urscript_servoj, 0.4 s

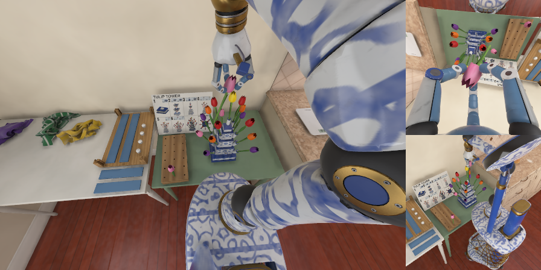R joints -39 -11 -17 86 -15 102 -47, 356 42 621, 11 -16 -98, 42 90 -10, 29, tips 0 -23 146, 18 11 146, -20 11 146. Torso joints 593. Base. Camera 11 146 866, 57 -4 -82, -7 -100 0
servoj([-0.6737, -0.1873, -0.2919, 1.4942, -0.2536, 1.7772, -0.8129])
rq_move(203)
set_thumb([0.000, -0.023, 0.146])
set_index([0.018, 0.011, 0.146])
set_middle([-0.020, 0.011, 0.146])
set_torso([0.593])
set_base([0.000, 0.000, 0.0000])

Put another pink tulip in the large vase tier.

servoj([-0.5309, -0.1201, -0.5282, 1.4684, -0.1546, 1.7006, -1.0469])
rq_move(230)
set_thumb([0.000, -0.015, 0.143])
set_index([0.009, 0.006, 0.142])
set_middle([-0.010, 0.004, 0.141])
